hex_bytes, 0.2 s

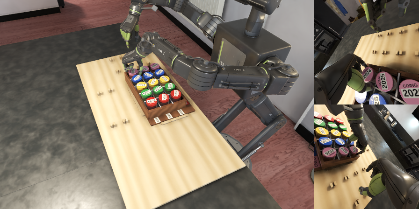R -127 612 1080, 0 100 0, -51 0 -86, 35, tips 15 12 124, 15 81 125, 6 44 74, -10 40 66, -21 39 60. L -116 675 915, 0 100 0, 94 0 -35, 35, tips 14 -12 124, 14 -81 125, 7 -43 72, -10 -41 62, -21 -40 56. Base. Camera 759, 0 70 71, 100 0 0

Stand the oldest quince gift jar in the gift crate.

800800800800800800A228008008008008008008008008008008008008008008007F880B775800800800A048008008008008008008007FA80C8017FE8177FB7FF823800800800
